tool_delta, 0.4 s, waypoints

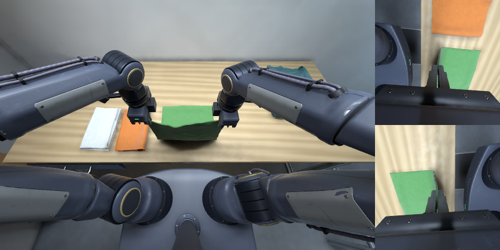R 126 462 269, 1 100 3, 1 3 -100, 3. L -142 439 268, 0 100 3, -1 -3 100, 3. Base. Head 0 60. Camera 1496, 0 87 49, 100 0 0

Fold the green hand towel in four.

R500505498500500500497 L500495498500500500497 B501500500
